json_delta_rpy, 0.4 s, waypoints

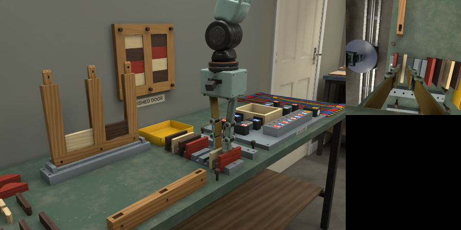R 618 98 61, 0 0 -100, 100 0 0, 23. Base. Camera 87 803 412, 71 -65 -28, -69 -73 -3

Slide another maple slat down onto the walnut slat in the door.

{"arm": {"position": {"x": -0.1, "y": 0.0, "z": -5.3}, "rotation": {"roll": 0.0, "pitch": 0.0, "yaw": 0.5}}}
